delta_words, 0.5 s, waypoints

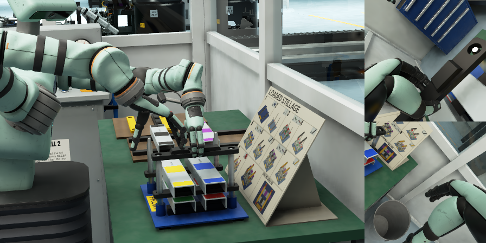R -64 369 1201, -1 100 0, 99 1 17, 81, tips 13 -10 103, 18 89 104, 3 90 105. L 17 470 1468, 2 100 1, -19 0 98, 25, tips 13 -20 104, 18 -57 105, 4 -58 105. Base. Camera 648, -1 26 97, 100 3 0

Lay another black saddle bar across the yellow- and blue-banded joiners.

R away 1 tipaway 0 L down 56 close 15t502483495i499510497m499507498 B500500500
